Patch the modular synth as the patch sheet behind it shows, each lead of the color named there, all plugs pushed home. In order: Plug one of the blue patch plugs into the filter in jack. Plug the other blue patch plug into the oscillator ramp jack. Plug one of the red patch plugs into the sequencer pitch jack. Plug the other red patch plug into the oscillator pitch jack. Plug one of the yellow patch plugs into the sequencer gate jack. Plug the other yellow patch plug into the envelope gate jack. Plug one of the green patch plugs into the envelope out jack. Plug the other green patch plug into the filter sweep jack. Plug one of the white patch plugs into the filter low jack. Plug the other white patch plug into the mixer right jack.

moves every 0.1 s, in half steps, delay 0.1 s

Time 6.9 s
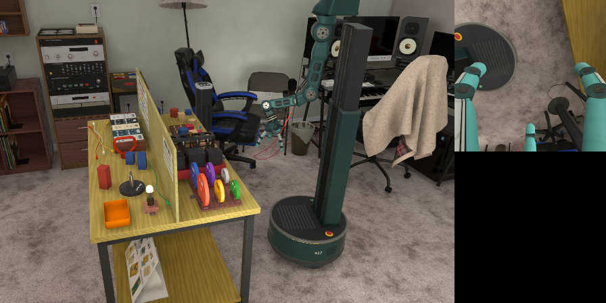C527 R575749770488599498419491558148t500416653i573542653m427542653e629667774

hold
R493488498497504503500t500506500i495497500m505497500
R483468495492512507500t500512500i490494500m510494500
R475446490484520510500t500511500i490494500m510494500
R469432486480524514500t500509500i491495500m509495500
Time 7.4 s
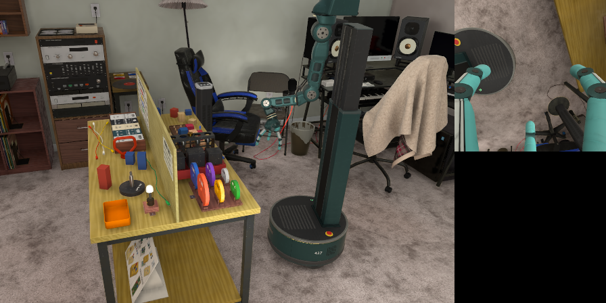C527 R572745769485599495423491563133t500425653i565537653m435538653e630667774

R467424485478526515500t500506500i491495500m509495500
R465420485476526515500t500505500i491495500m509495500
R463418486473526514500t500505500i491495500m509495500
R464418488473526514500t500507500i491495500m509495500
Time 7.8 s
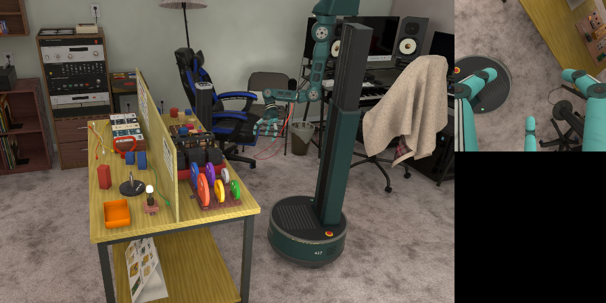C527 R565729766473595483436495577111t500433653i554531653m446531653e633667774

R464416488473526514500t500508500i490494500m510494500
R464416488473526514500t500508500i490494500m510494500
R464416490473526514500t500508500i490494500m510494500
R466418489475528513500t500508500i490494500m510494500
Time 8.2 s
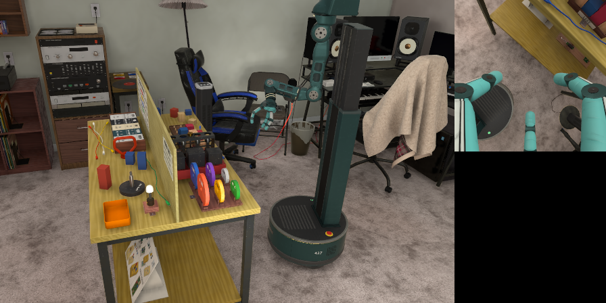C527 R557711763460587472451506587087t500443653i543525653m457525653e634667774

R469418490476528515500t500508500i489494500m511494500
R471420489476526515500t500510500i489494500m511494500
R472420489474526516500t500512500i490494500m510494500
R474420486474528516500t500512500i495497500m505497500
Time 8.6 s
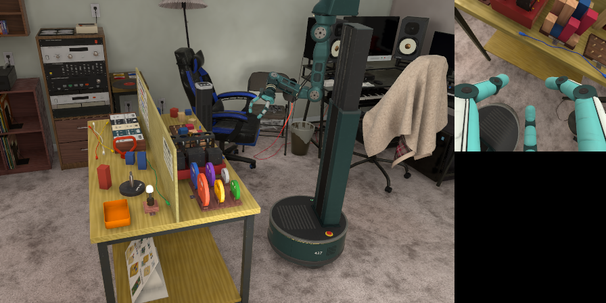C527 R551694760446577467468518593060t500454653i530517653m470517653e636667773

R476422487476528517500t500513499i496498499m504498499
R480422486476526517500t500502499i497498499m503498499
R483424487478524516500t500507498i488493496m512493496
R484430487478522515500t500503500i499500500m501500500
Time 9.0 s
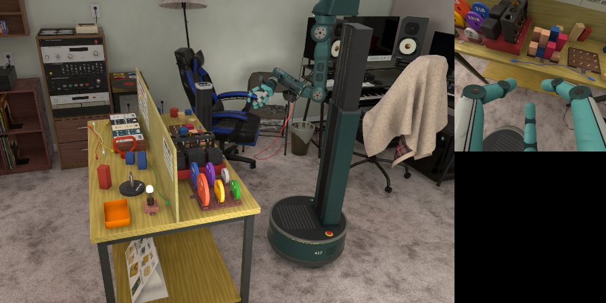C527 R545677758431564466483531594044t500466652i524514652m476514652e640667771

R486442490481520513500
R488452491485516512500t500503501
R493468494490510508500t500505498i493496497m507496497
Rt500502500i501501500m499501500
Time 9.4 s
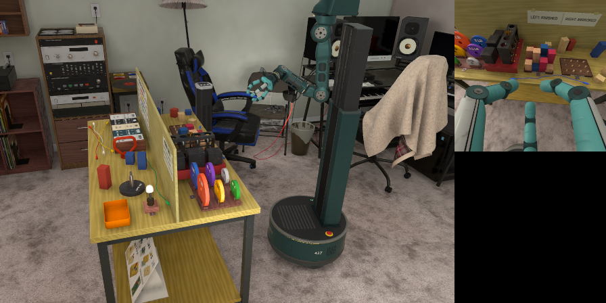C527 R543666756422554469492541591039t500471652i523514652m477514652e644666770

hold
hold
Rt500511501i496498501m504498501
Rt500514499
